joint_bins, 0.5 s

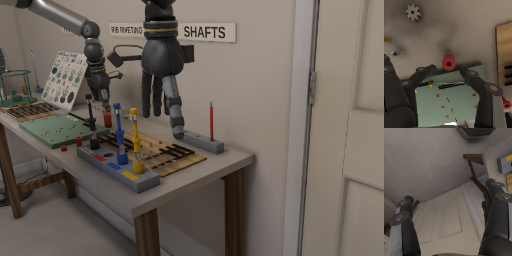R joints -39 133 22 112 -54 21 52, 483 -372 274, 0 0 -100, 0 100 0, 126, tips 0 -75 145, 23 74 147, 0 74 147, -23 74 147. L joints 96 75 -126 99 -56 -7 -157, 449 502 92, 10 5 -99, 3 -100 -5, 42, tips 0 31 145, 23 -101 131, 0 -29 146, -23 -103 129. Torso joints 834. Base. Camera 325 -989 465, 30 90 -32, 94 -33 -4

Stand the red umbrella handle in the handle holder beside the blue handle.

128 128 128 128 128 128 128 255 128 128 128 128 128 128 128 128 128 128 128 128 121 125 127 125 136 127 128 85 128 128 128 128 128 128 128 128 128 128 128 128 128 128 128 128
